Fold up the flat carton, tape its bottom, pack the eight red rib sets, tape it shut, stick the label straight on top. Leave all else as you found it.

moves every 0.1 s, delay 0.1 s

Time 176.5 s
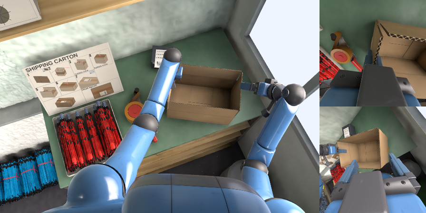C568 R600768375470582550593537495094e592772291 L517813404500600496598499482007e489755330

hold
hold
L500501495500501500500
L501501491500502500500
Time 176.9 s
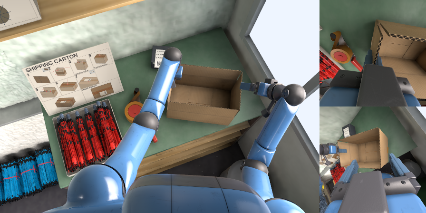C568 R600768375470581550593537495094e592772291 L517813403500600495598499482007e490753331

L502500491501503500500
L501500492501503500500
L500500495
L500500498
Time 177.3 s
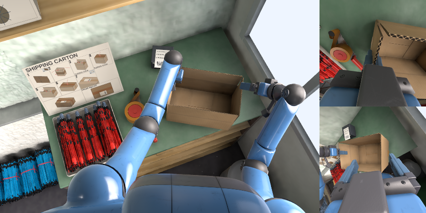C568 R600768375470581550593537495094e592772291 L518813400500600495598499478007e489757328

hold
hold
L500501500499500501538
hold
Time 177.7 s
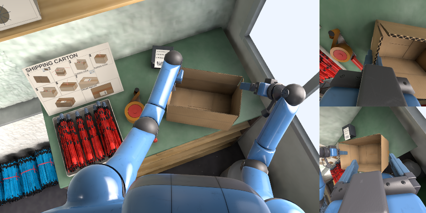C568 R600768375470582550593537495094e592772291 L518813399500600495598499478007e489757328

hold
hold
hold
hold
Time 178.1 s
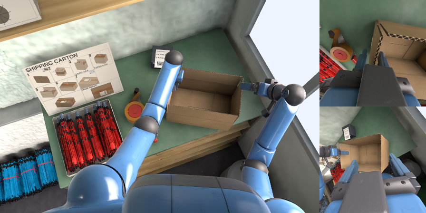C568 R600768375470581550593537495094e592772291 L518813399499600494598500478043e490757328

L500496500
L500481500
R500499500 L500465500501500500500
L498459501502500499500
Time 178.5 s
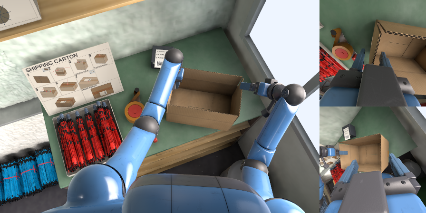C568 R600768375470582550593537495094e592772291 L518807400499600495598500478045e490757328

R499500499 L494461503504499498500
R498501499502501500500 L479469506510495495500
R496502499503501499500 L462480506515491492500
R495501498502501499500 L453498494513491494500
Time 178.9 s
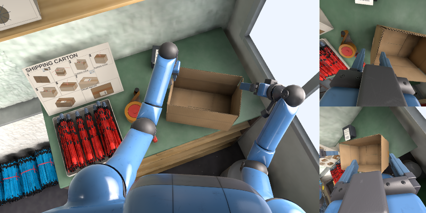C568 R600769375470581551593537495094e592772290 L512792402505600507599496483045e487759327

R495500497502501499500 L451512481509492497500
R497501497 L454521472504492499500
R498500497 L458524467501493500500
R499500498501501500500 L460525465499493501500
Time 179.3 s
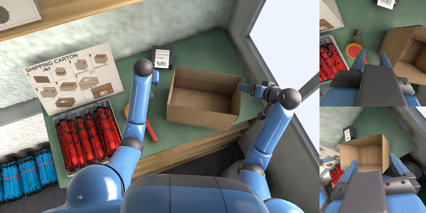C568 R597769374472580553593536495094e590774288 L490797393508598519600492495045e474774313

R499501498501501499500 L461525464498493502500
R498500497 L460523463498494502500
R497499497 L460521462498494502500
R497500497501500500500 L460520461497493502500
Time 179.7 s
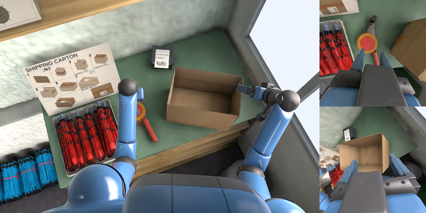C568 R597769373473580554594535495094e589775286 L473808377505598518600494505045e467783296

R497500497501501499500 L460519460497493502500
R498500498501501499500 L460516460497493502500
R497501498 L459514461497493502500
R497501498501500500500 L458513461497493502500
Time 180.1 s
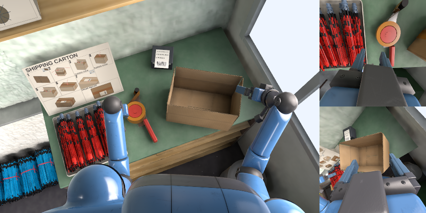C568 R596769372475579556594534494094e588776285 L454816359500599515599497516045e463788279

R497500498502501499500 L458512460497492502500
R497500498 L458510460497491502500
R497501497501501500500 L458509461497492502500
R498501497501501500500 L460509461497492502500
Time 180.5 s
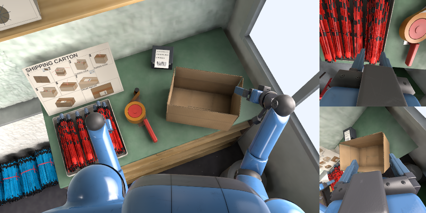C568 R594769371476578558594534494094e587778283 L435821342497599511596500528045e464789266

R498500498501500499500 L464508462497492502500
R498500498501500499500 L470508464496493501500
L475508469496495501500
R499500499 L485504482497497501500
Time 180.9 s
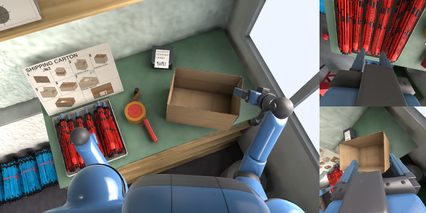C568 R593770370477577559594533494094e586779281 L420824325495600505592503539045e467789260

L495501494
hold
hold
hold
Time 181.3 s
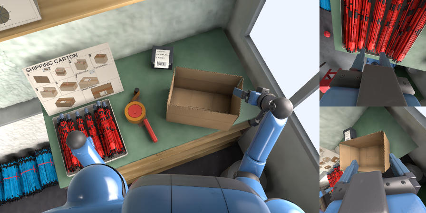C568 R593770370477577559594533494094e586779281 L418825322494600504591504540045e468789259

L500500500
B502499496
B508498484
B517495468
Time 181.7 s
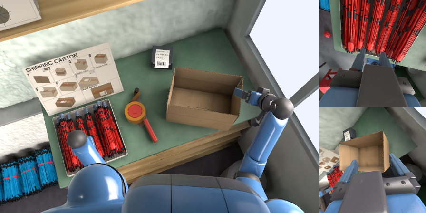C568 R595769369478577559594533493094e586779281 L419825324494600504592504539045e468789260

B524493454
B528491445
B530490440
B530490442
